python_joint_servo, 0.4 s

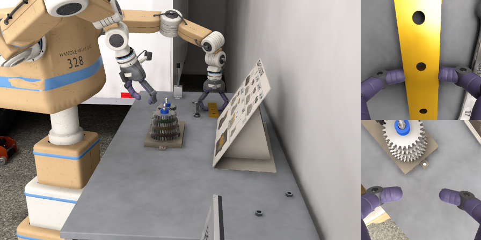R joints 126 25 -110 129 -51 3 -130, 344 -82 182, 21 34 -92, 84 -54 0, 43, tips 0 -30 130, 0 30 131. L joints 93 29 -120 51 -67 19 129, 492 387 -1, -1 0 -100, -98 -22 1, 34, tips 0 26 130, 0 -24 130. Torso joints 484. Base. Camera 717 -1165 562, -22 91 -36, 97 23 1
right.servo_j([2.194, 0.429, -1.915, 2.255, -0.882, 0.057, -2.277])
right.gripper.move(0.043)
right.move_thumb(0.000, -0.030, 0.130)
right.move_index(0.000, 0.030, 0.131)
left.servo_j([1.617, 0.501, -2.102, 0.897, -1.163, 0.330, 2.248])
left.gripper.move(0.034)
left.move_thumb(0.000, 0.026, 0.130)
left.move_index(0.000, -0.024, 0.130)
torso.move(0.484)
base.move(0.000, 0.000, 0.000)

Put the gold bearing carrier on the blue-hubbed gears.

right.gripper.move(0.044)
left.servo_j([1.630, 0.504, -2.100, 0.903, -1.175, 0.331, 2.246])
left.gripper.move(0.019)
left.move_thumb(0.000, 0.012, 0.124)
left.move_index(0.000, -0.003, 0.119)
